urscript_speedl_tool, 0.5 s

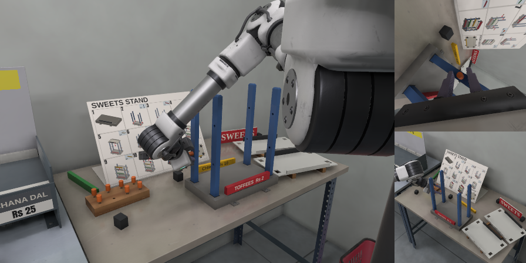R -24 327 786, 32 48 82, -41 -71 57, 30. Base. Camera 457, 0 31 95, 100 -1 0

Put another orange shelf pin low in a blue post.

speedl(in_tool([0.034, 0.018, -0.078, 0.01, 0.12, 0.17]), a=5)
rq_move(186)
set_base([0.000, 0.000, 0.000])
